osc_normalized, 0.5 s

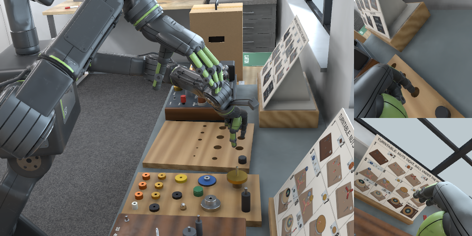R 422 -339 452, 0 0 -100, 97 -26 0, 96, tips 15 -12 123, 21 106 124, 4 106 125, -13 107 122, -28 104 102. L 591 91 94, 1 -1 -100, -54 -84 0, 32, tips 15 -14 124, 15 -79 126, 6 -43 74, -10 -40 66, -21 -39 60. Base. Camera 399 -1087 735, 0 91 -42, 100 -3 -7

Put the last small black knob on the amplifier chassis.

[-0.001, 0.003, 0.001, 0.000, 0.000, 0.000, -1.00, 0.000, 0.000, 0.000, 0.000, 0.000, 0.000, 0.000, 0.000, 0.000, 0.000, 0.000, 0.000, 0.000, 0.000, 0.000, 0.047, -0.135, -0.045, 0.003, 0.016, 0.012, 0.34, 0.000, 0.000, 0.000, 0.000, 0.000, 0.000, 0.000, 0.000, 0.000, 0.000, 0.000, 0.000, 0.000, 0.000, 0.000, 0.000, 0.000, 0.000]
